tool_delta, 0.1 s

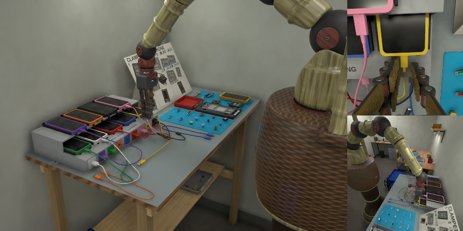R -108 592 1374, 1 100 1, 50 -1 87, 19. Base. Camera 662, 0 40 91, 100 -1 0

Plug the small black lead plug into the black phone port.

R497499489500500500501 B500500500
